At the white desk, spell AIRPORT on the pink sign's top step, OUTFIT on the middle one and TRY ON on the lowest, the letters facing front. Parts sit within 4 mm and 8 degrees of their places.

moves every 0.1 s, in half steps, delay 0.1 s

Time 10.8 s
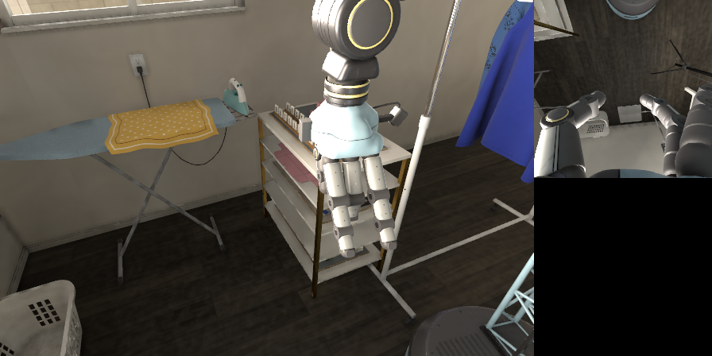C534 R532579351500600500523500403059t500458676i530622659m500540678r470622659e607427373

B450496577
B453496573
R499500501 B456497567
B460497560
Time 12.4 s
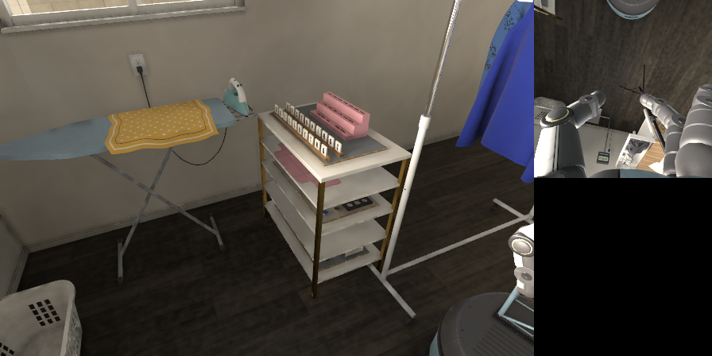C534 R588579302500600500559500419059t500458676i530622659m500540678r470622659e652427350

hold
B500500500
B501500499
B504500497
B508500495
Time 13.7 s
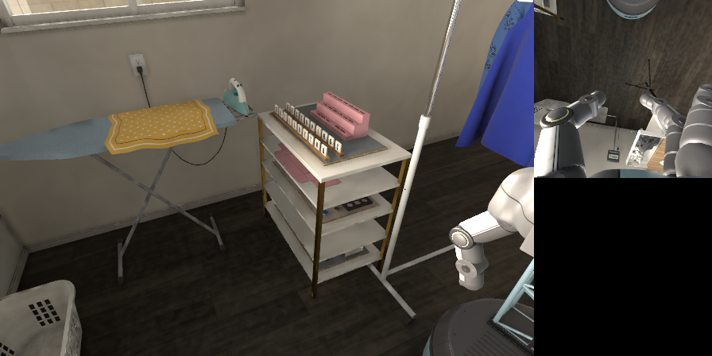C534 R569579305500600500552500415059t500458676i530622659m500540678r470622659e636427348

B542499472
B546499469
B549499468
B553499464
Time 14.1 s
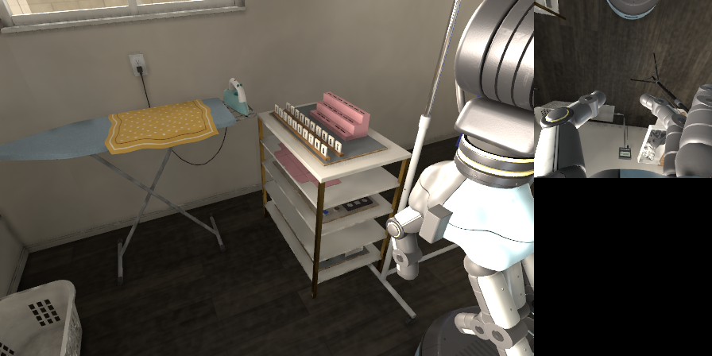C534 R549579310500600500546500411059t500458676i530622659m500540678r470622659e619427347

R499502501 B555498462
B559498459
B561498458
B564498457
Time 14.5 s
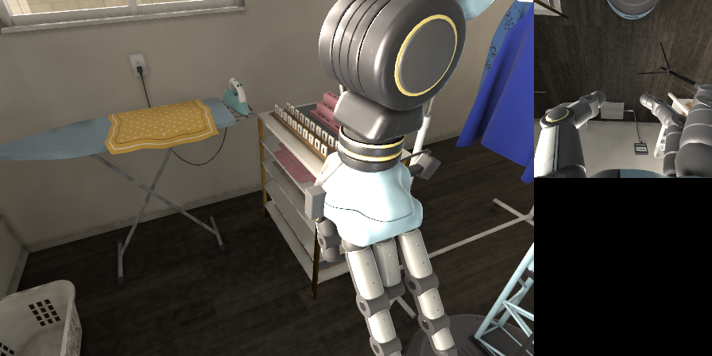C534 R526579317500600500537500407059t500458676i530622659m500540678r470622659e597427348

B566497454
B569497452
B571497451
B573497451
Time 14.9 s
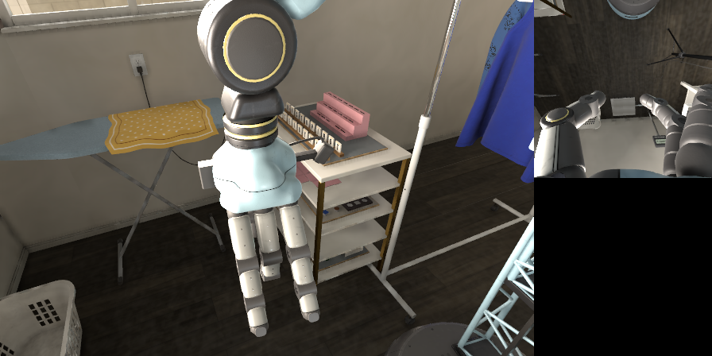C534 R493579332500600500524500403059t500458676i530622659m500540678r470622659e571427352

B575496448
B577496447
B578496447
B579496448
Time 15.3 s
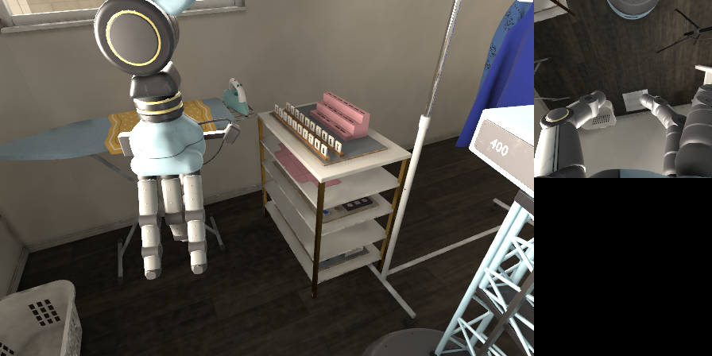C534 R466579349500600500511500401059t500458676i530622659m500540678r470622659e541427360

R501498501 B580496446
B581496445
R500500503 B582495444
B583495443
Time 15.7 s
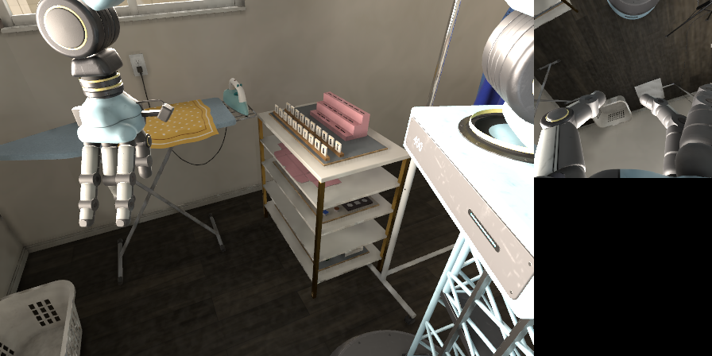C534 R432579377500600500494500400059t500458676i530622659m500540678r470622659e512427374

B583495445
B583495446
B583495445
B582495446
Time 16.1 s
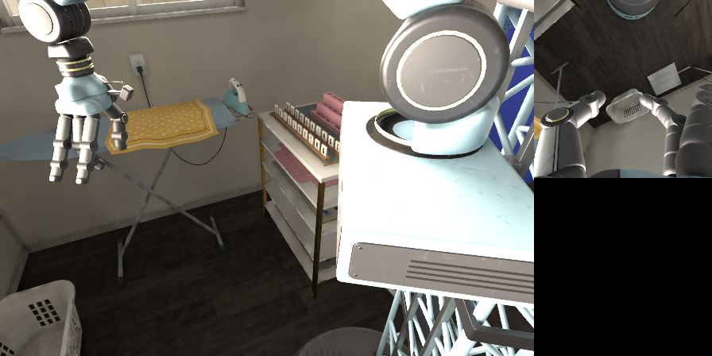C534 R405579409500600500478500402059t500458676i530622659m500540678r470622659e484427393

B582496447
B581496447
B581496448
B579496447
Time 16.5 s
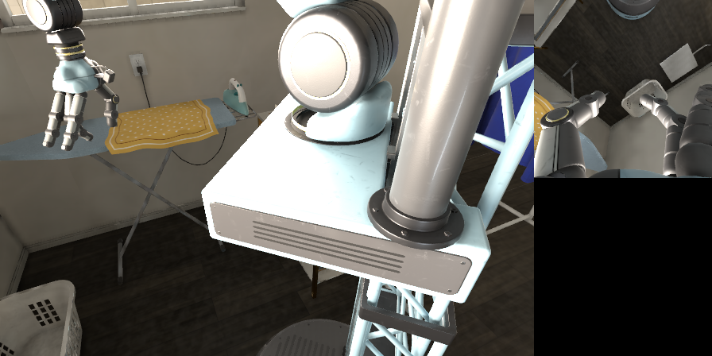C534 R384579444500600500463500407059t500458676i530622659m500540678r470622659e459427416

B578496449
B576496450
B575497452
R500500500 B573497453
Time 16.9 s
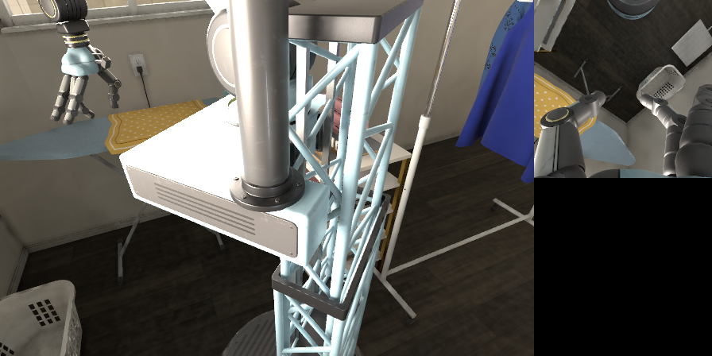C534 R370579481500600500449500414059t500458676i530622659m500540678r470622659e440427441

B571497453
B569497454
B567497457
B565497458
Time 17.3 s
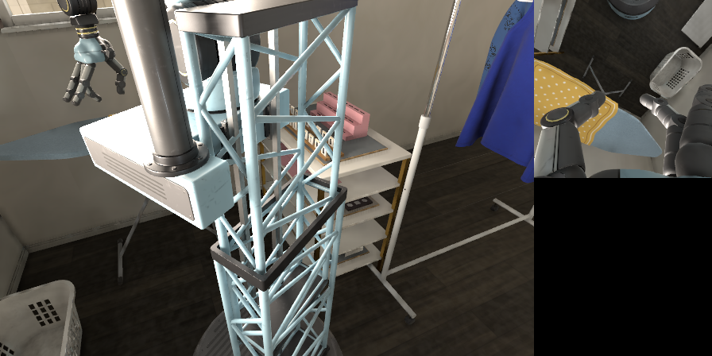C534 R361579516500600500438500421059t500458676i530622659m500540678r470622659e425427467

B562498460
B559498462
B556498463
B553498464
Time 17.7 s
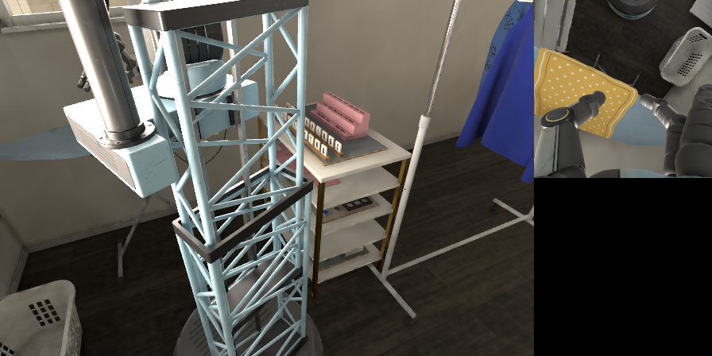C534 R357579546500600500429500429059t500458676i530622659m500540678r470622659e415427490

B549499468
B546499470
B543499472
B540499473
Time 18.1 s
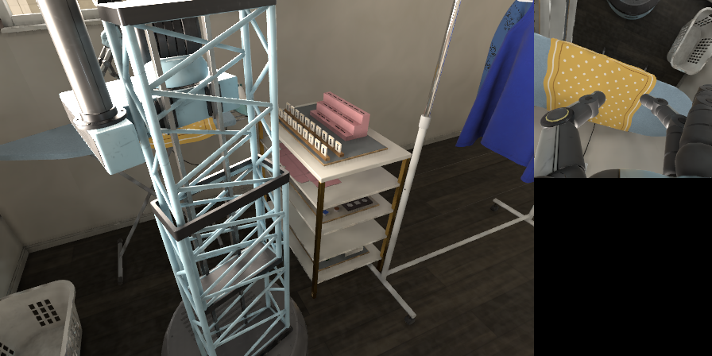C534 R357579572500600500423500437059t500458676i530622659m500540678r470622659e409427510

R500500500 B536499477
B532499479
B528500482
R499500499 B525500484
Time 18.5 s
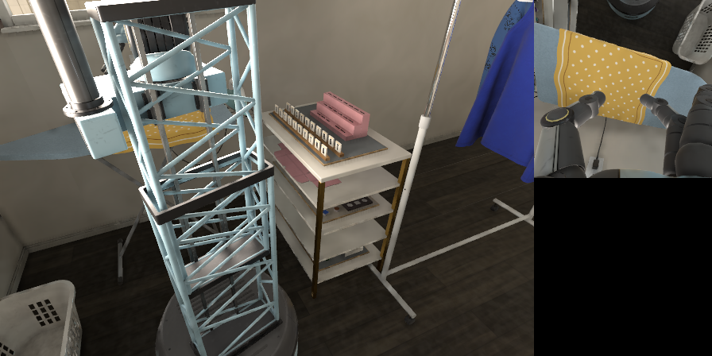C534 R359579588500600500419500442059t500458676i530622659m500540678r470622659e406427525

B521500486
B517500487
R501498499 B513500491
B509500493
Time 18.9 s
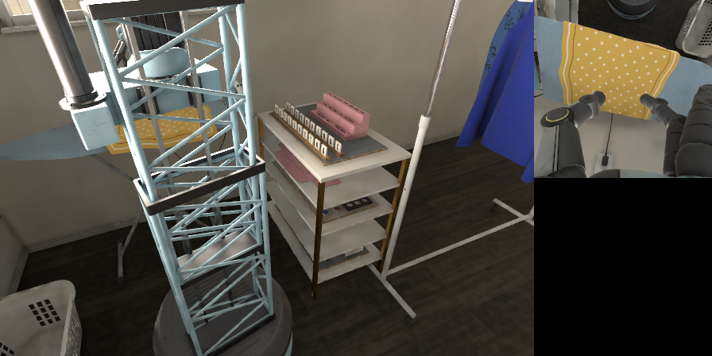C534 R360579601500600500416500446059t500458676i530622659m500540678r470622659e404427534

B505500495
B501500495
B500500490
B500500481
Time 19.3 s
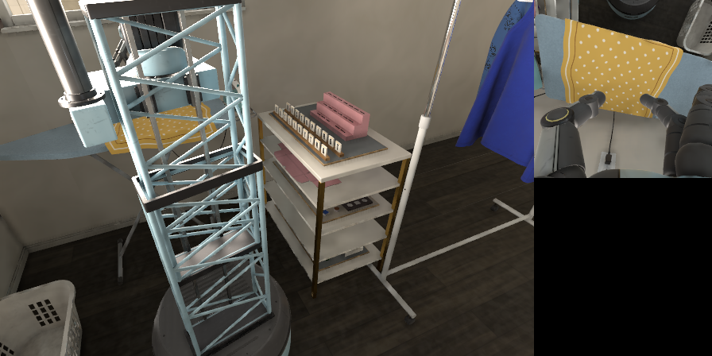C534 R360579604500600500415500447059t500458676i530622659m500540678r470622659e404427536

B500500471
R503502503 B500500463
B500500455
R503498500 B500500447
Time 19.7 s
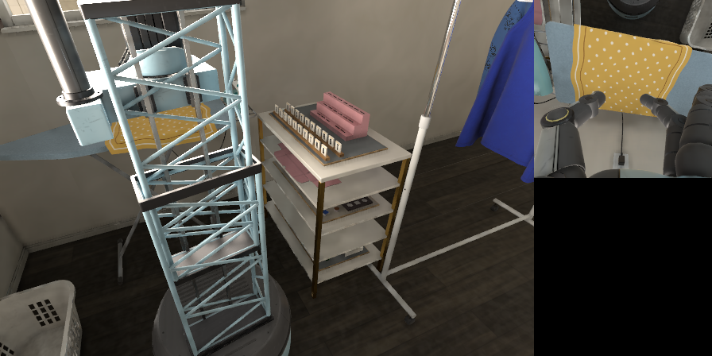C534 R371579609500600500412500453059t500458676i530622659m500540678r470622659e410427538

R501500501 B500500440
R503500500 B500500433
R503500500 B500500428
B499500423
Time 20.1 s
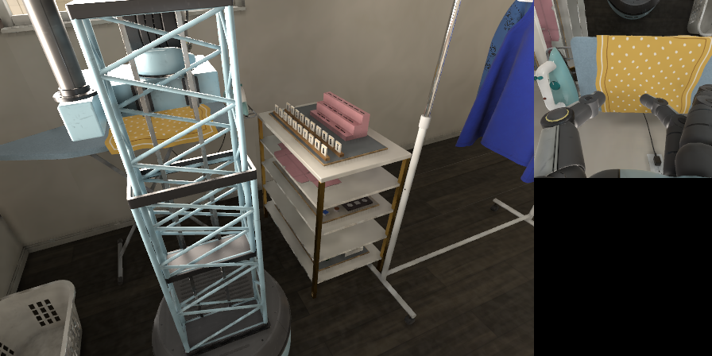C534 R398579617500600500405500467059t500458676i530622659m500540678r470622659e425427542

B499500420
B500500417
B500500416
B500500416
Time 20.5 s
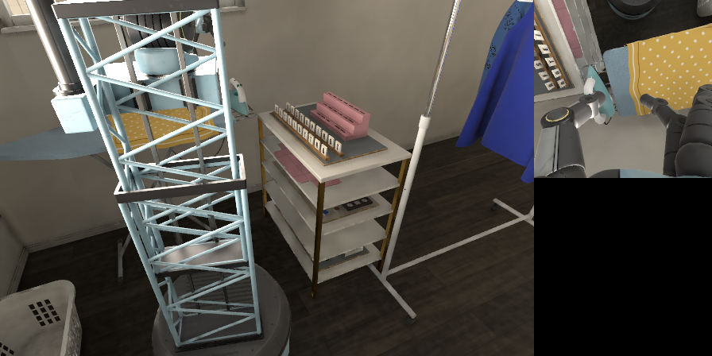C534 R436579622500600500401500489059t500458676i530622659m500540678r470622659e446427542

B500500418
B500500420
R500500500 B500500423
B500500427
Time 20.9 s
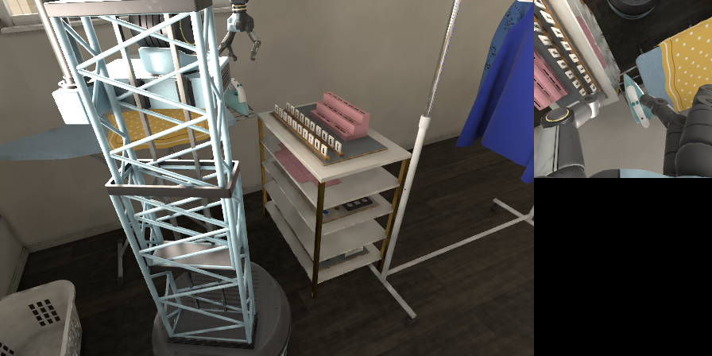C534 R476579618500600500401500512059t500458676i530622659m500540678r470622659e467427538

B500500433
B499500440
B499500447
R497498500 B500500455
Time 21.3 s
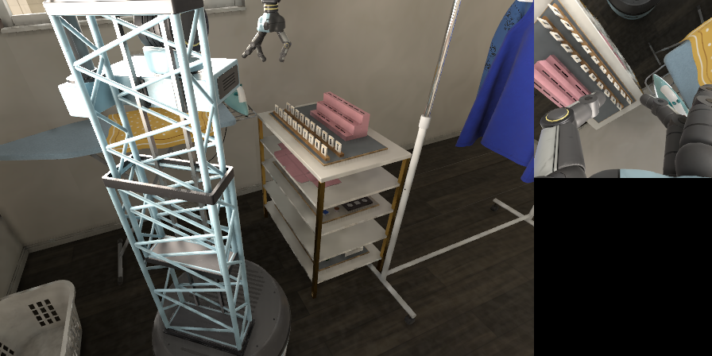C534 R508579608500600500405500531059t500458676i530622659m500540678r470622659e484427531

B500500464
R497500503 B500500473
B500500482
R496500501
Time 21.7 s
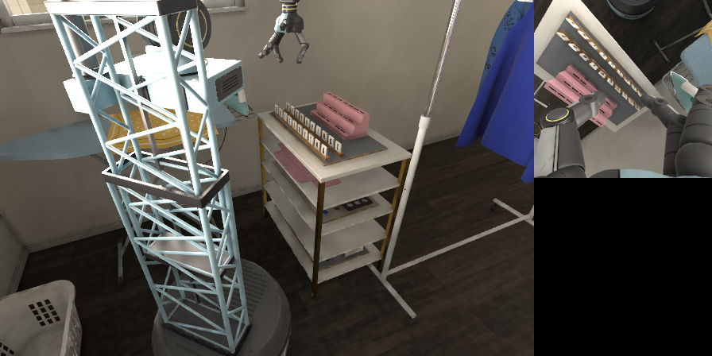C534 R523579600500600500408500540059t500458676i530622659m500540678r470622659e492427525

hold
hold
hold
hold
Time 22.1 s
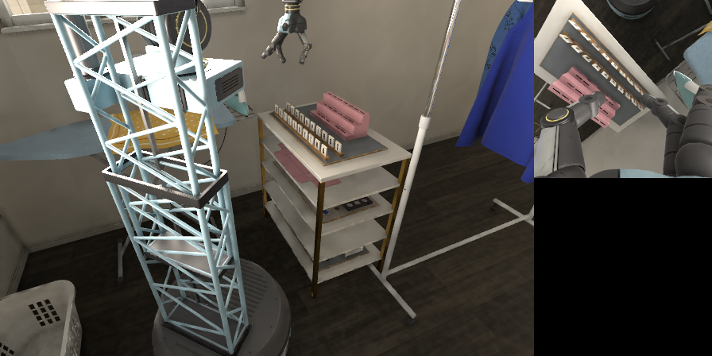C534 R526579598500600500409500542059t500458676i530622659m500540678r470622659e493427525

R504490493t500501500i500503497m500498500r500503497
R509484483t500505500m500495500
R521490458500494500500t500508500m500492500
R533506433500488500500t500511500i500503497m500489500r500503497
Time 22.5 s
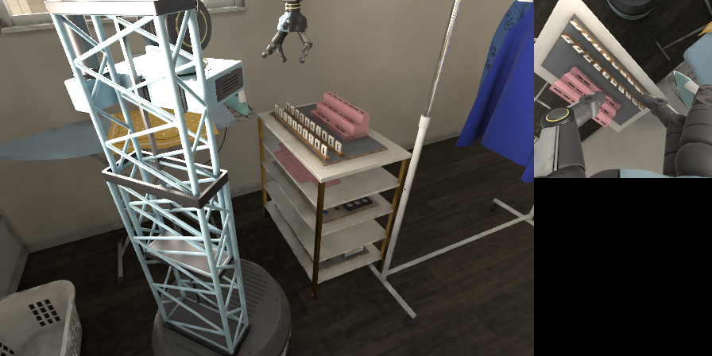C534 R526578597500600500409500542057t500458676i530622660m500539678r470622660e493426523

R546526415500482500500t500512500m500488500
R549538407500476500500t500512500m500488500
R548548405500470500500t500512500m500489500
R548554408500466500500t500503499i500503497m500495498r500503497
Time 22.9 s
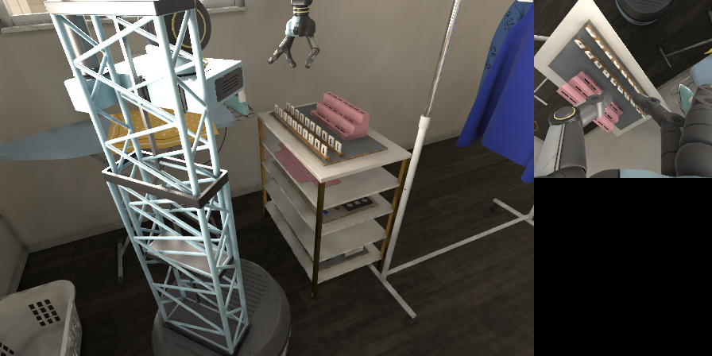C534 R533580584500600500406500533035t500469676i530621660m500528678r470621660e499424516

R546562412499464501500t500510497i500501499m500484494r500501499
R544568415499462501500t500502500i500504496m500498500r500504496
R541574421500462500500t500501500i500504496m500499500r500504496
R539578425501462499500t500508498i500502498m500491497r500502498
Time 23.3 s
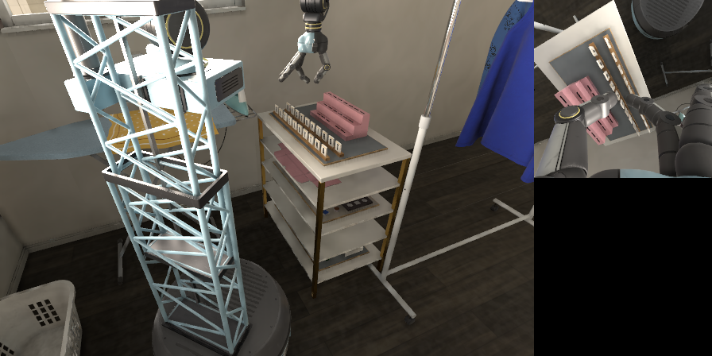C534 R544594564500600500400500506011t500479674i530620661m500513675r470620661e511428509

R535584432501462499500t500500501i500505496m500503502r500505496
R532592437500464500500t500503499i500504496m500496499r500504496
R527598447500468500500t500497502i500505496m500508503r500505496
R525602454499472499500i500505496r500505496
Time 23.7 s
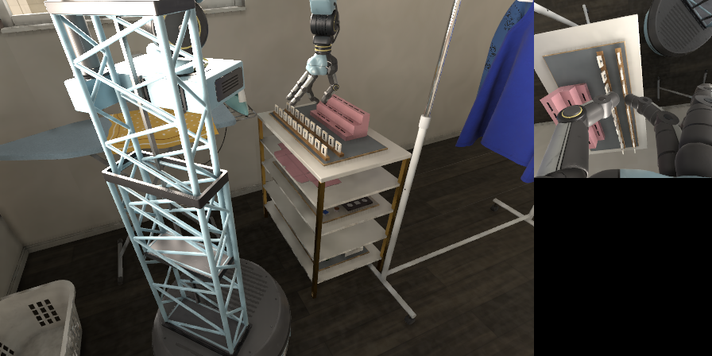C534 R552611550500600500402500480009t500481675i530620661m500514676r470620661e525438506

R518600464499478499500m500505502
R511592476500484500500
R506568489501492499500
R503542494
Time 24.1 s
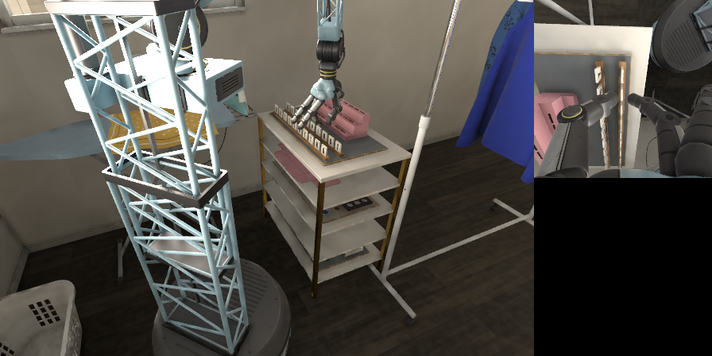C534 R555629543499600500406499465015t500480676i530624658m500518678r470624658e536453509

R500518500
hold
hold
hold
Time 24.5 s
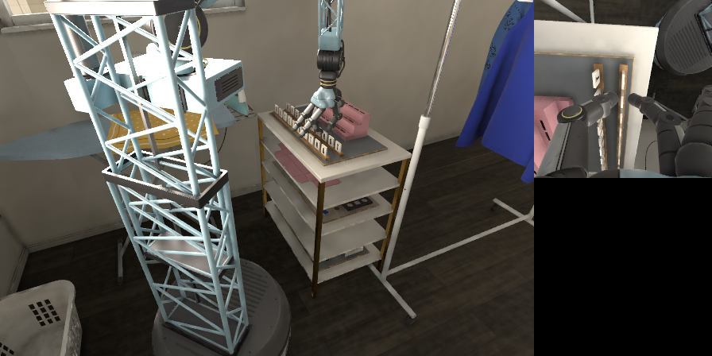C534 R556636542500600500407500463016t500479676i530625657m500518678r470625657e538457512

R500510497
R500524494
R502548493
R503562494
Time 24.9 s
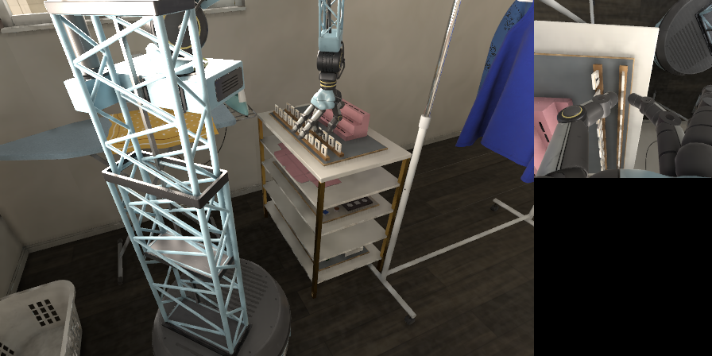C534 R556639542500600500407500463016t500479676i530625657m500518678r470625657e539459513

R503562497
R501550499
R500536500
R499526499t500502500m500498500
